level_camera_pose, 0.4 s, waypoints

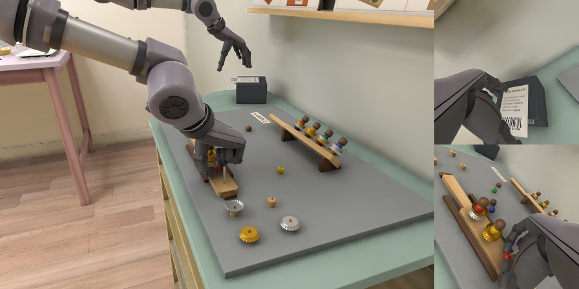R -6 325 526, 0 100 0, 72 0 69, 3, tips 16 33 108, 22 57 110, 5 44 64, -12 41 58, -27 39 52. L 56 221 1071, 0 100 0, -90 0 -44, 96, tips 15 12 123, 26 -105 124, 5 -106 125, -16 -106 122, -40 -102 103. Base. Camera 351, -1 45 90, 100 2 0
R499581381500600500572500569003t500500500i500500500m500500500r500500500l500500500 L514555518500600500410500456096t500500500i500500500m500500500r500500500l500500500 B500500500

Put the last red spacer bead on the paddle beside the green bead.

R499582381501600500572500569004t500499500i500501500 B500499500
